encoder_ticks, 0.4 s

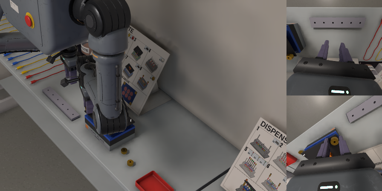R joints -4 10 -68 96 2 -86 86, 165 56 116, 0 0 -100, 35 94 0, 32. L joints -39 1 -1 118 -1 -79 -8, 202 240 130, 0 0 -100, 18 98 0, 36. Torso joints 728. Base. Camera -609 -1149 1381, 51 58 -64, 77 -63 4
2002,2159,1278,3145,2072,1069,3028,32,1608,2057,2037,3390,2032,1146,1963,36,728,0,0,2048

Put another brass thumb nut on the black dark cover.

1938,2252,1357,3290,2040,1037,2943,40,1608,2057,2036,3390,2032,1147,1963,36,728,0,0,2048
